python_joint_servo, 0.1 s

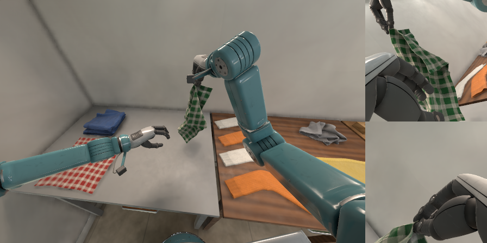R joints 61 12 -26 117 10 -104 29, 561 -131 1207, 42 2 -91, 90 5 42, 0, tips 15 43 125, 22 52 126, 4 46 125. L joints 70 48 -93 108 30 5 40, 468 20 998, 23 -63 -74, -35 66 -67, 30, tips 15 -24 125, 21 -70 125, 4 -70 125. Torso joints 350. Base. Head -9 43. Camera 136 -12 1411, 72 -11 -68, -15 -99 0
right.servo_j([1.067, 0.203, -0.456, 2.040, 0.181, -1.824, 0.502])
right.gripper.move(0.000)
right.move_thumb(0.015, 0.043, 0.125)
right.move_index(0.022, 0.052, 0.126)
right.move_middle(0.004, 0.046, 0.125)
left.servo_j([1.230, 0.829, -1.620, 1.876, 0.529, 0.079, 0.697])
left.gripper.move(0.030)
left.move_thumb(0.015, -0.024, 0.125)
left.move_index(0.021, -0.070, 0.125)
left.move_middle(0.004, -0.070, 0.125)
torso.move(0.350)
base.move(0.000, 0.000, 0.000)
head.move(-0.151, 0.751)

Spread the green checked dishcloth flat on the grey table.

right.move_thumb(0.020, 0.081, 0.103)
right.move_index(0.018, 0.026, 0.111)
right.move_middle(0.006, 0.034, 0.117)
left.servo_j([1.259, 0.820, -1.630, 1.865, 0.587, 0.063, 0.761])
left.gripper.move(0.032)
head.move(-0.149, 0.751)
